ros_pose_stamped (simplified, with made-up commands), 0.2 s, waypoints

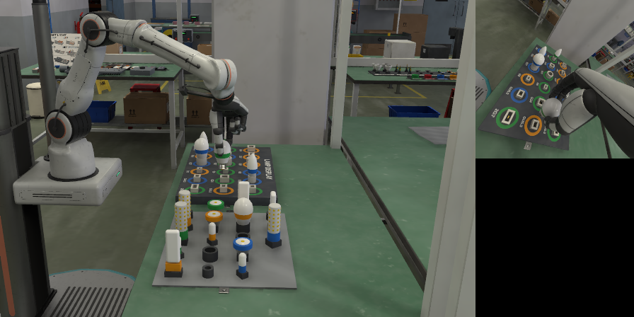R 585 -59 167, 1 -1 -100, 15 99 -1, 47, tips 21 30 176, 34 98 178, 9 99 178, -14 60 80, -31 60 72. Base. Camera 678 -1632 662, -3 95 -32, 100 3 1
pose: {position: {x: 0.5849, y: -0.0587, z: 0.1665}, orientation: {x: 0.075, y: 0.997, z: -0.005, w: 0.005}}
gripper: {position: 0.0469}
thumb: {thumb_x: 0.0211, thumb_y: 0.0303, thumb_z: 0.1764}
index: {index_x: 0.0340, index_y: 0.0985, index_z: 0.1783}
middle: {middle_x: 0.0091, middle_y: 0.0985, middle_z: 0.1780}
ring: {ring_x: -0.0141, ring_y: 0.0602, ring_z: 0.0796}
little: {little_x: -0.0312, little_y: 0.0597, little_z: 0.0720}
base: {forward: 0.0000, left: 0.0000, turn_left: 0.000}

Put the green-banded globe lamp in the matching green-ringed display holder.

pose: {position: {x: 0.5855, y: -0.0077, z: 0.1662}, orientation: {x: -0.008, y: 1.000, z: 0.002, w: 0.001}}
gripper: {position: 0.0323}
thumb: {thumb_x: 0.0223, thumb_y: 0.0460, thumb_z: 0.1735}
index: {index_x: 0.0327, index_y: 0.0889, index_z: 0.1763}
middle: {middle_x: 0.0088, middle_y: 0.0910, middle_z: 0.1759}
ring: {ring_x: -0.0143, ring_y: 0.0605, ring_z: 0.0794}
little: {little_x: -0.0307, little_y: 0.0596, little_z: 0.0718}
base: {forward: 0.0000, left: 0.0001, turn_left: 0.000}
